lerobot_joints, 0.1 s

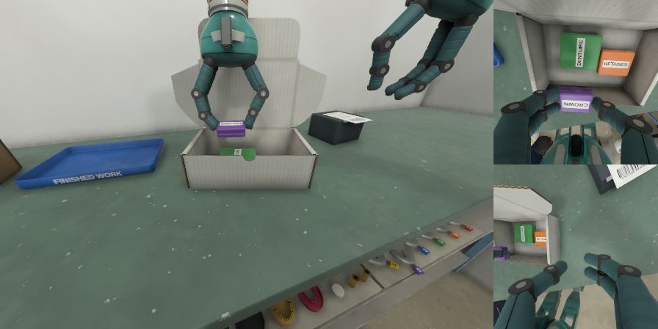R joints 108 76 -95 100 -65 66 -52, 497 -230 1042, 13 26 -96, 5 -97 -25, 24, tips 0 -21 146, 12 20 146, -12 20 147. L joints 111 31 -98 67 -57 83 -38, 491 29 983, -20 0 -98, 0 -100 0, 44, tips 0 31 145, 12 -30 146, -12 -30 146. Torso joints 481. Base. Head 0 30. Camera 199 0 1061, 87 0 -50, 0 -100 0
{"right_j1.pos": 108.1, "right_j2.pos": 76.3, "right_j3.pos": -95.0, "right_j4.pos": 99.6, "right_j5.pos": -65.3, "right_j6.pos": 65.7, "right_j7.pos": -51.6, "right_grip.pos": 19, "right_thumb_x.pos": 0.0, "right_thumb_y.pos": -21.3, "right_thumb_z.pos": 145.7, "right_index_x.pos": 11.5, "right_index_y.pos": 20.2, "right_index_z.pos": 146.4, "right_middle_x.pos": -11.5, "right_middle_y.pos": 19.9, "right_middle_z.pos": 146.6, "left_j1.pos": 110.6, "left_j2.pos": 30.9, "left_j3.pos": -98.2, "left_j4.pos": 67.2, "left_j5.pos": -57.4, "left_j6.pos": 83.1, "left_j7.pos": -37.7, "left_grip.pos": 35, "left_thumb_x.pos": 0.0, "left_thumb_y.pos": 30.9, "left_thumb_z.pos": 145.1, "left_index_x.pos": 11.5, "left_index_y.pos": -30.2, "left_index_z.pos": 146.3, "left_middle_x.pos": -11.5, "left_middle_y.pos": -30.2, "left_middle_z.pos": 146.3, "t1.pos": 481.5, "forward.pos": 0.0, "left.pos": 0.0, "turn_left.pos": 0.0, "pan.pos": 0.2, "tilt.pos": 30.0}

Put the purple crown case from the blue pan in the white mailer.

{"right_j1.pos": 108.1, "right_j2.pos": 76.3, "right_j3.pos": -95.0, "right_j4.pos": 99.6, "right_j5.pos": -65.3, "right_j6.pos": 65.7, "right_j7.pos": -51.7, "right_grip.pos": 19, "right_thumb_x.pos": 0.0, "right_thumb_y.pos": -21.2, "right_thumb_z.pos": 145.8, "right_index_x.pos": 11.5, "right_index_y.pos": 20.8, "right_index_z.pos": 146.6, "right_middle_x.pos": -11.5, "right_middle_y.pos": 19.4, "right_middle_z.pos": 146.6, "left_j1.pos": 110.1, "left_j2.pos": 30.8, "left_j3.pos": -98.4, "left_j4.pos": 67.8, "left_j5.pos": -57.8, "left_j6.pos": 82.3, "left_j7.pos": -37.3, "left_grip.pos": 23, "left_thumb_x.pos": 0.0, "left_thumb_y.pos": 9.1, "left_thumb_z.pos": 138.2, "left_index_x.pos": 11.5, "left_index_y.pos": -12.8, "left_index_z.pos": 141.6, "left_middle_x.pos": -11.5, "left_middle_y.pos": -12.8, "left_middle_z.pos": 141.5, "t1.pos": 481.5, "forward.pos": 0.1, "left.pos": 0.0, "turn_left.pos": 0.0, "pan.pos": 0.2, "tilt.pos": 30.0}
